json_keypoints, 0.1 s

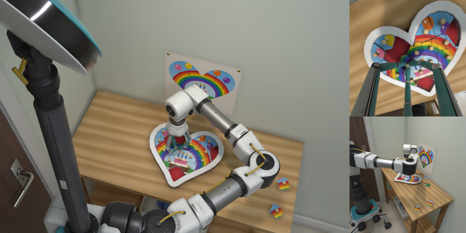R 518 -177 39, 0 0 -100, -85 -53 0, 8, tips 0 -12 198, 9 5 198, -8 5 198. Base. Camera -310 -299 1472, 56 9 -82, 19 -98 2
{"arm": {"points": [518.4, -177.2, 158.6, 530.3, -169.3, 38.6, 506.5, -184.1, 38.6], "thumb": [0.0, -11.8, 198.3], "index": [8.9, 4.9, 198.0], "middle": [-7.8, 4.8, 198.2]}, "base": [0.0, 0.0, 0.000]}

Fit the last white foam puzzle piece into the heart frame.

{"arm": {"points": [518.4, -177.8, 154.3, 530.2, -170.0, 34.4, 506.8, -184.5, 34.3], "thumb": [0.0, -12.8, 198.3], "index": [9.9, 4.9, 198.0], "middle": [-8.8, 4.8, 198.2]}, "base": [0.0, -0.1, 0.000]}
